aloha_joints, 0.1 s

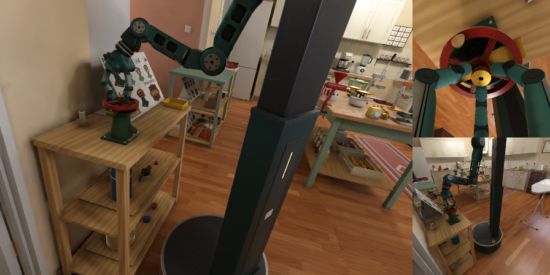R joints -40 12 98 19 -75 152, 384 296 170, -1 0 -100, -37 -93 1, 33, tips 0 -25 153, 21 12 152, -22 13 152. Torso joints 829. Base. Camera -400 632 438, 62 -66 -43, -67 -73 15
[-0.690, 0.208, 1.704, 0.330, -1.301, 2.650, 0.22, 0.000, -0.025, 0.153, 0.021, 0.012, 0.152, -0.022, 0.013, 0.152, 0.829, 0.000, 0.000, 0.000]

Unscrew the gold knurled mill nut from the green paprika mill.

[-0.739, 0.180, 1.740, 0.139, -1.231, 2.938, 0.17, 0.000, -0.020, 0.153, 0.017, 0.010, 0.152, -0.018, 0.011, 0.152, 0.829, 0.000, 0.000, 0.000]
